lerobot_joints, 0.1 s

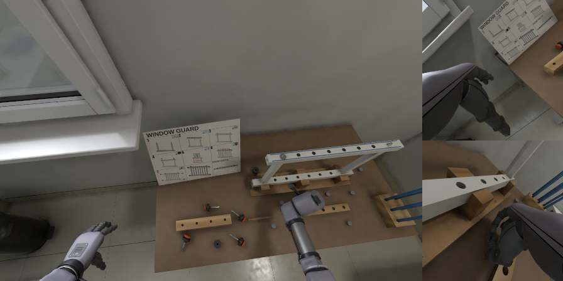R joints -4 13 70 -27 -60 89, 373 -474 5, 0 1 -100, 26 -96 0, 7, tips 15 29 108, 22 60 110, 5 44 65, -12 41 58, -27 38 53. L joints -47 39 138 8 -50 30, 271 336 208, 0 0 -100, -100 9 0, 96, tips 15 12 123, 26 -105 124, 5 -106 125, -16 -106 122, -40 -102 103. Torso joints 546. Base. Head -6 60. Camera 226 -7 923, 50 -6 -87, -11 -99 0
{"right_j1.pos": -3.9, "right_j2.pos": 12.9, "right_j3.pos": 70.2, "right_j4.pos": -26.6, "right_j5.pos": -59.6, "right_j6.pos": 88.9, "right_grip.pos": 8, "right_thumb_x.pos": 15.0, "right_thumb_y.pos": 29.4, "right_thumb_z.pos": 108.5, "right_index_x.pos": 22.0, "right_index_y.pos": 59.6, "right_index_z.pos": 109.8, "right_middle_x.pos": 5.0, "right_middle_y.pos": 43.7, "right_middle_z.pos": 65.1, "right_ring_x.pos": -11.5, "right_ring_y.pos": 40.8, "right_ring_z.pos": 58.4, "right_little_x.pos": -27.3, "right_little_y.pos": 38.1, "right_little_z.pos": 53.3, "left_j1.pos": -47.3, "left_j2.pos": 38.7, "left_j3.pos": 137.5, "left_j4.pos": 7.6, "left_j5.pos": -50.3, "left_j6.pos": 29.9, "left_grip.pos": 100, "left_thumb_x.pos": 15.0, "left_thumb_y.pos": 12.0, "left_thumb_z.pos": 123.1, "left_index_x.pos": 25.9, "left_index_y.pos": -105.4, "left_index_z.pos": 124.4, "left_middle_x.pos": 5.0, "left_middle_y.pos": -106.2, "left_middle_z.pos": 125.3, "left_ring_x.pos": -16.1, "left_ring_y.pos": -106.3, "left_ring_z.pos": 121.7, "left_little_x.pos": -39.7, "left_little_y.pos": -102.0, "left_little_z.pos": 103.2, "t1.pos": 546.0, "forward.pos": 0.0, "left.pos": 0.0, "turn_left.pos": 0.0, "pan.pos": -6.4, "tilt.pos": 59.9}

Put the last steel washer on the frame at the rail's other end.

{"right_j1.pos": -5.9, "right_j2.pos": 14.1, "right_j3.pos": 78.1, "right_j4.pos": -24.0, "right_j5.pos": -65.1, "right_j6.pos": 86.1, "right_grip.pos": 0, "right_thumb_x.pos": 16.1, "right_thumb_y.pos": 34.0, "right_thumb_z.pos": 106.9, "right_index_x.pos": 22.0, "right_index_y.pos": 54.7, "right_index_z.pos": 107.5, "right_middle_x.pos": 5.0, "right_middle_y.pos": 44.7, "right_middle_z.pos": 64.6, "right_ring_x.pos": -11.5, "right_ring_y.pos": 41.7, "right_ring_z.pos": 57.5, "right_little_x.pos": -27.1, "right_little_y.pos": 38.0, "right_little_z.pos": 53.2, "left_j1.pos": -47.3, "left_j2.pos": 38.6, "left_j3.pos": 137.5, "left_j4.pos": 7.6, "left_j5.pos": -50.3, "left_j6.pos": 29.7, "left_grip.pos": 100, "left_thumb_x.pos": 15.0, "left_thumb_y.pos": 12.0, "left_thumb_z.pos": 123.1, "left_index_x.pos": 25.9, "left_index_y.pos": -105.4, "left_index_z.pos": 124.4, "left_middle_x.pos": 5.0, "left_middle_y.pos": -106.2, "left_middle_z.pos": 125.3, "left_ring_x.pos": -16.1, "left_ring_y.pos": -106.3, "left_ring_z.pos": 121.7, "left_little_x.pos": -39.7, "left_little_y.pos": -102.0, "left_little_z.pos": 103.2, "t1.pos": 546.1, "forward.pos": -0.2, "left.pos": 0.0, "turn_left.pos": 0.0, "pan.pos": -6.4, "tilt.pos": 59.9}
